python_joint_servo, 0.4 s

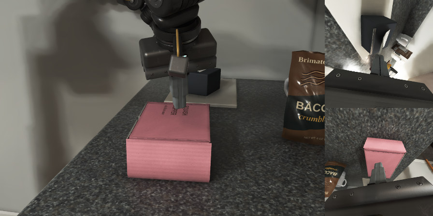R joints 102 29 -127 52 -52 47 24, 684 -325 160, 6 42 -91, -97 -18 -15, 0. L joints 87 49 -107 70 -22 29 -2, 708 324 142, 45 -66 -61, 55 -33 77, 0. Torso joints 844. Base. Camera 656 -898 333, 0 95 -31, 100 0 0
right.servo_j([1.782, 0.511, -2.225, 0.907, -0.899, 0.828, 0.412])
right.gripper.move(0.000)
left.servo_j([1.516, 0.853, -1.866, 1.216, -0.379, 0.509, -0.040])
left.gripper.move(0.000)
torso.move(0.844)
base.move(0.000, 0.000, 0.000)

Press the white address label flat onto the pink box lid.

left.servo_j([1.636, 0.867, -1.883, 1.349, -0.423, 0.425, 0.062])
